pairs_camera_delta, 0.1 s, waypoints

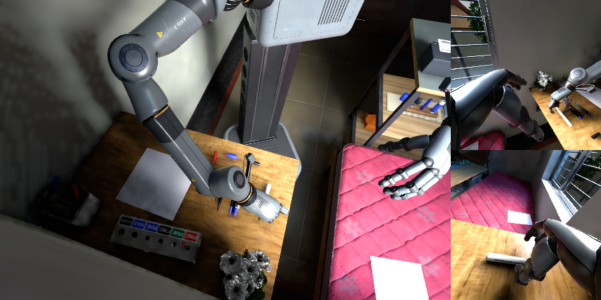R 133 174 742, 16 29 94, 81 51 -30, 35, tips 17 10 117, 27 81 116, 6 44 74, -13 40 66. L 365 36 541, -62 33 71, 34 -71 62, 96, tips 17 13 122, 29 -106 123, 6 -107 125, -18 -107 121. Base. Camera 754, -1 -51 -86

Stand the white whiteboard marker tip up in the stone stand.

R: position x=-4 y=-2 z=-3 rotation rx=+0.0 ry=+0.1 rz=-0.1 grip=-8 thumb thumb_x=-1 thumb_y=+6 thumb_z=-10 index index_x=-1 index_y=-6 index_z=-7 middle middle_x=+0 middle_y=+0 middle_z=-1 ring ring_x=+0 ring_y=+1 ring_z=-1 | L: position x=-1 y=-1 z=+0 rotation rx=+0.1 ry=-0.7 rz=+0.1 | base forward=+0 left=+0 turn_left=-0.1
